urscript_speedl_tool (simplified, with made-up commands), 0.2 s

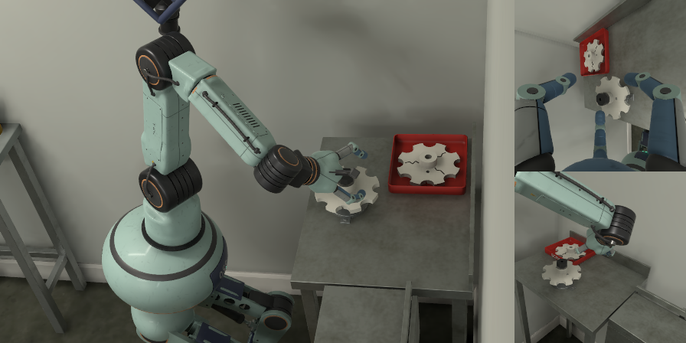R 13 1213 1313, 58 63 52, -55 77 -32, 80, tips 0 -48 147, 42 24 146, -42 24 146. Camera 1425, -11 66 74, 99 16 0

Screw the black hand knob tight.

speedl(in_tool([0.026, -0.001, -0.026, 0.22, -0.01, -0.01]), a=5)
rq_move(112)
set_thumb([0.000, 0.000, 0.000])
set_index([0.000, 0.000, 0.000])
set_middle([0.000, 0.000, 0.000])
